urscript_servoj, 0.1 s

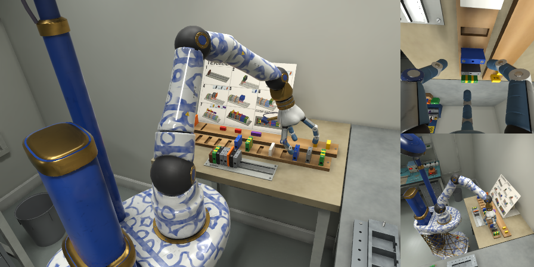R joints -34 35 -43 102 6 41 1, 559 -68 84, 15 -33 -93, 98 -8 18, 84, tips 0 -50 147, 43 25 147, -43 25 147. Torso joints 480. Base. Camera -259 -495 675, 56 65 -51, 72 -68 -9
servoj([-0.5911, 0.6124, -0.7498, 1.7789, 0.1065, 0.7234, 0.0136])
rq_move(105)
set_thumb([0.000, -0.050, 0.147])
set_index([0.043, 0.025, 0.147])
set_middle([-0.043, 0.025, 0.147])
set_torso([0.480])
set_base([0.000, 0.000, 0.0000])

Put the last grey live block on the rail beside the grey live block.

servoj([-0.5625, 0.6960, -0.7812, 1.7102, 0.0927, 0.7043, 0.0597])
rq_move(104)
set_thumb([0.000, -0.051, 0.147])
set_base([0.000, 0.000, -0.0001])
